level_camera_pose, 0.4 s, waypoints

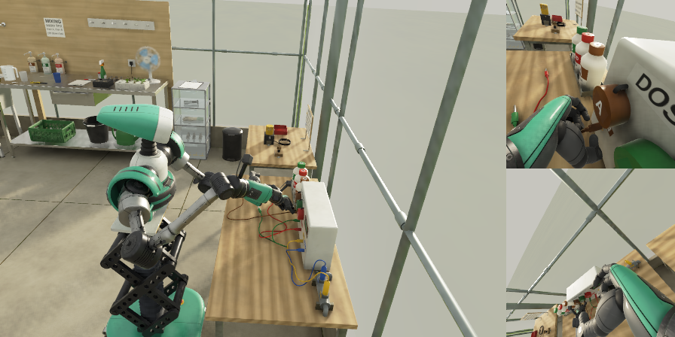R 72 568 1025, 21 17 96, 85 45 -27, 33, tips 16 12 114, 16 75 108, 6 44 74, -10 41 66, -21 39 60. L 265 1028 1541, 66 74 -16, -5 -17 -98, 16, tips 18 -25 108, 17 -68 107, 7 -43 75, -10 -40 67, -21 -39 57. Base. Camera 1111, 2 45 89, 100 -5 0
R518642506521517596585545473033t500500500i500500500m500500500r500500500l500500500 L566757635566574484495483402016t500500500i500500500m500500500r500500500l500500500 B500500500

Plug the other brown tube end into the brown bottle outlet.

R516653503519463591574567511022t500508492i500496499m499500500r500500499 L549746641557578475464497407014t500499498i500501501m500500499r500500499l500500502
